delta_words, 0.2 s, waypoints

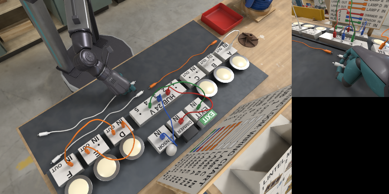R -55 756 479, 40 85 35, 66 0 -75, 0, tips 18 36 105, 20 57 104, 7 32 70, -8 29 66, -17 30 60. Base. Camera 769, 1 87 49, 100 -1 0

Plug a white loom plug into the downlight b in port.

R right 4 up 24 away 5 tipnear 2 tipleft 2 open 1t501508495i501492496m500500500r499500497l502501503 B500500500
